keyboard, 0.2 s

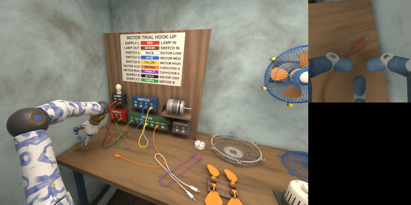R -406 479 678, -56 83 2, -38 -28 88, 22, tips 0 -19 133, 17 10 133, -16 10 133. Base. Camera 547, 1 33 94, 100 -2 0

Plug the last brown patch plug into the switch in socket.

> a7 f15 s4 q2 x1
